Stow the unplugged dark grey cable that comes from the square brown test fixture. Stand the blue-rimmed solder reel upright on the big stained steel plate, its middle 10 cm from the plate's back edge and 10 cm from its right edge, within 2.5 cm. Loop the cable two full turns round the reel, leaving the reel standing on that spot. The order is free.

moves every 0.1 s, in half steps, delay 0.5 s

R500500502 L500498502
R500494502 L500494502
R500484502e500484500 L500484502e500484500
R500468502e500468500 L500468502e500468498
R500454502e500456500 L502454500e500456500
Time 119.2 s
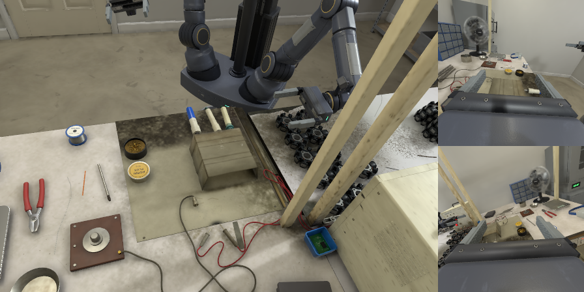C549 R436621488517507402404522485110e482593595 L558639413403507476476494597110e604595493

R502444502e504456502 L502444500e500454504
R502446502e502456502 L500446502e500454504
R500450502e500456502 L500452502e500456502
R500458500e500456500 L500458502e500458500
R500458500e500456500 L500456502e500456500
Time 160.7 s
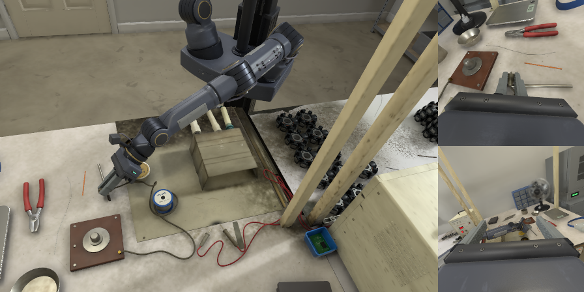C549 R436592488517507402404522485110e482564596 L433692368438556444453531583014e528640448

L481490554485528476500
L488486551487528476500
L496484550487528474500
L509476557489526473500
L524472565491524473500e520422504
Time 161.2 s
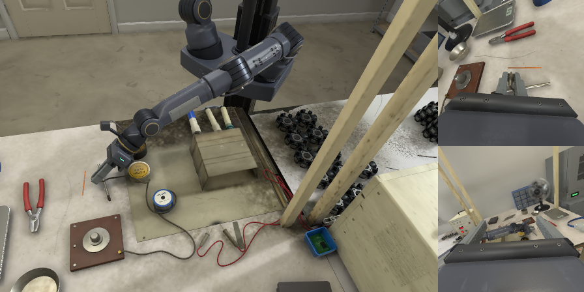C549 R436592488517507402404522485110e482564596 L424691379437558448473546585014e525638451

L542462569495518477500
L554460569498514480500
L565468564498512482500
L573480563498512482500
L582492558498510484500
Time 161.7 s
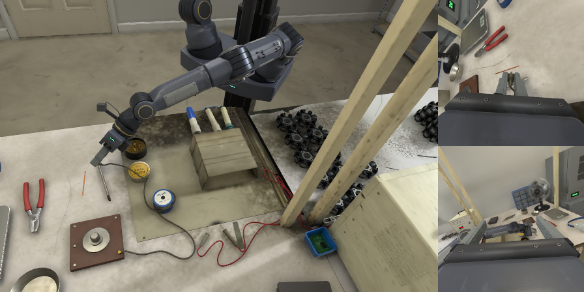C549 R436592488517507402404522485110e482564596 L423687392440567456505558581014e525629452

L586496553500508484500
L588500541500506486500
L581500530499504488500e539452515
L570502518499502490500e533462514
L555500513501502492500e527474509
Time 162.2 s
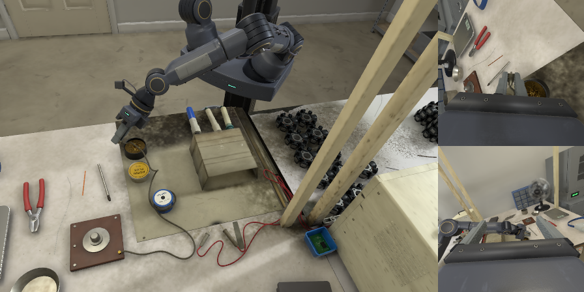C549 R436592488517507402404522485110e482564595 L438680409447575461525558577014e535605454

L534502506e516488502
L514500502500500498500e506496501
Le500502500
hold
L504496502498502500500
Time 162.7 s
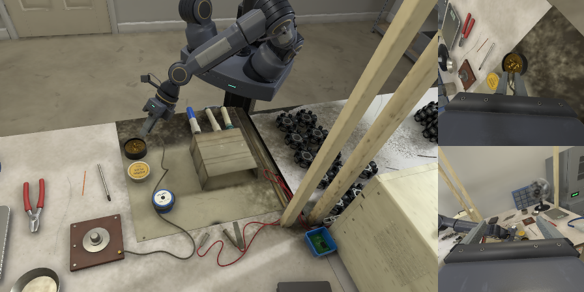C549 R436592488517507402404522485110e482564595 L458680417454580462535556575014e546590458

L517492506495508493500
L535490508489516487500
L551486510486524482500
L561486509484528478500
L570484506485528476500
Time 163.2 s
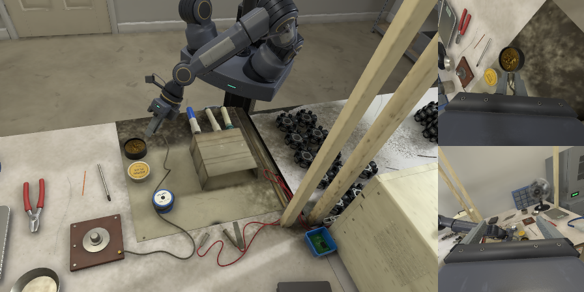C549 R436592488517507402404522485110e482565595 L460681417455581462536555575014e548589458

L581482500485528476500
L588482492486524478500
L592482485490516483500
L594484475493506487500
L593484465495498493500
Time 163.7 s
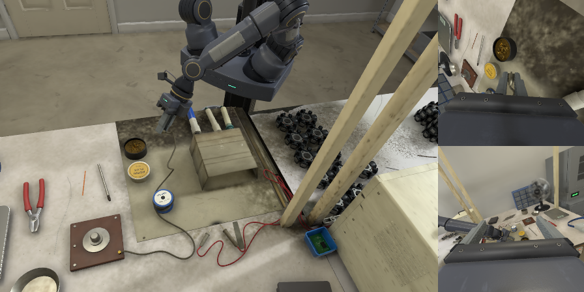C549 R436591488517507402404522485110e482565595 L471678419460583461556556561014e555585460

L584486454496492496500
L579486443496490496500
L573488432498488496500
L569490426498488498500
L562492421498486500500
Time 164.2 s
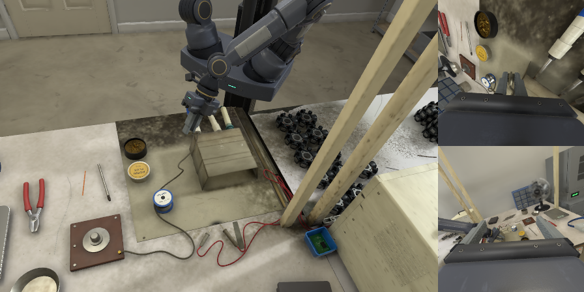C549 R436591488517507402404522485110e482565595 L494674415467585459573551546014e571578462

L554494420500482502500
L543500427503474506500e504516480
L536502434505466513500e496516481
L526502447506464515500e494514483
L520504454508462517500
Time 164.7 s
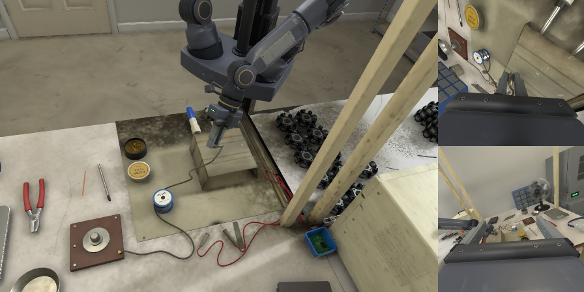C549 R436591488517507402404522485110e482565595 L513671399473585455569550552014e582578462

L513504459508464517500
L511506461506464519500
L509506461506464519500
L509508461506462519500
L506510463506464517500
